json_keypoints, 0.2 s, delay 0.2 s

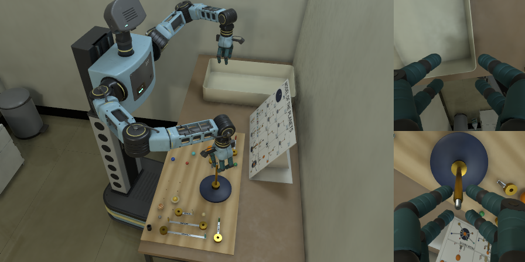R 552 -216 158, 1 0 -100, -74 67 0, 15, tips 18 -15 131, 19 15 131, -19 16 131, -19 -15 131. L 387 371 272, 0 0 -100, 0 -100 0, 43, tips 19 30 131, 19 -29 131, -19 -29 131, -19 29 131. Base. Camera 738 -1008 1175, -24 66 -71, 94 34 0
{"right": {"points": [550.9, -216.1, 278.3, 564.4, -227.7, 158.4, 538.7, -204.4, 158.3], "thumb": [18.1, -15.5, 130.9], "index": [18.6, 15.4, 131.2], "middle": [-18.6, 15.7, 130.9], "ring": [-18.6, -15.1, 131.0]}, "left": {"points": [386.9, 371.1, 391.7, 386.6, 339.5, 271.8, 386.6, 402.4, 271.7], "thumb": [18.6, 29.6, 131.0], "index": [18.6, -29.4, 131.0], "middle": [-18.6, -29.4, 131.0], "ring": [-18.6, 29.4, 131.0]}, "base": [0.0, 0.0, 0.000]}

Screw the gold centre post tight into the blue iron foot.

{"right": {"points": [533.6, -212.0, 278.7, 550.5, -207.3, 158.7, 517.4, -217.1, 158.6], "index": [18.6, 15.5, 131.1], "ring": [-18.6, -15.1, 130.8]}, "left": {"points": [387.0, 371.1, 391.7, 386.8, 339.5, 271.7, 386.8, 402.5, 271.7], "thumb": [18.6, 29.5, 131.3], "index": [18.6, -29.4, 131.5], "middle": [-18.6, -29.4, 131.5], "ring": [-18.6, 29.4, 131.5]}, "base": [0.0, -0.1, 0.000]}
